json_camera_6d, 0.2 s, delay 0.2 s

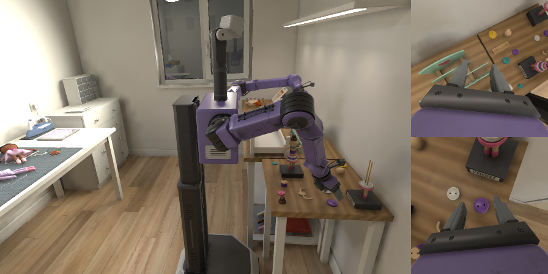R 549 241 1060, 56 67 48, 36 33 -87, 63. L 635 -161 1500, 44 89 -9, -72 29 -63, 50. Base. Camera 1482, -5 -93 -37
{"right": {"position": [0.549, 0.241, 1.060], "rotation": [0.744, -0.666, 0.053, 0.358, 0.330, -0.874], "gripper": 0.063}, "left": {"position": [0.635, -0.161, 1.500], "rotation": [0.534, -0.345, -0.772, -0.722, 0.290, -0.628], "gripper": 0.050}, "base": [0.000, 0.000, 0.000]}

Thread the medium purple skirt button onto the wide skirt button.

{"right": {"position": [0.553, 0.252, 1.065], "rotation": [0.744, -0.666, 0.052, 0.354, 0.328, -0.875], "gripper": 0.062}, "left": {"position": [0.635, -0.161, 1.501], "rotation": [0.534, -0.345, -0.772, -0.722, 0.290, -0.629], "gripper": 0.050}, "base": [0.000, 0.000, 0.000]}
